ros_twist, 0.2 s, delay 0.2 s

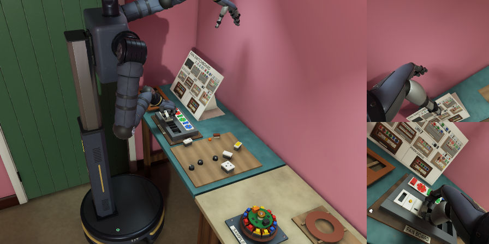R 309 -20 867, 9 1 -100, 100 1 9, 15, tips 14 30 124, 23 60 125, 6 61 125, -10 40 66, -22 39 60. L 604 -66 1373, 0 0 -100, -100 0 0, 96, tips 15 12 123, 21 -106 124, 4 -106 125, -13 -107 122, -28 -104 102. Base. Camera -242 -1384 1853, 35 74 -57, 91 -41 3

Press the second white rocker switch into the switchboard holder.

right_twist: {linear: {x: 0.003, y: 0.000, z: 0.024}, angular: {x: 0.00, y: 0.00, z: 0.00}}
right_gripper: {position: 0.029}
right_thumb: {thumb_x: 0.000, thumb_y: -0.042, thumb_z: 0.000}
right_index: {index_x: 0.000, index_y: 0.054, index_z: 0.000}
right_middle: {middle_x: 0.000, middle_y: 0.056, middle_z: 0.000}
right_ring: {ring_x: 0.000, ring_y: 0.000, ring_z: 0.000}
right_little: {little_x: 0.000, little_y: 0.000, little_z: 0.000}
left_twist: {linear: {x: 0.000, y: 0.000, z: 0.000}, angular: {x: 0.00, y: 0.00, z: 0.00}}
left_gripper: {position: 0.096}
left_thumb: {thumb_x: 0.000, thumb_y: 0.000, thumb_z: 0.000}
left_index: {index_x: 0.000, index_y: 0.000, index_z: 0.000}
left_middle: {middle_x: 0.000, middle_y: 0.000, middle_z: 0.000}
left_ring: {ring_x: 0.000, ring_y: 0.000, ring_z: 0.000}
left_little: {little_x: 0.000, little_y: 0.000, little_z: 0.000}
cmd_vel: {linear: {x: 0.000, y: 0.000}, angular: {z: 0.00}}
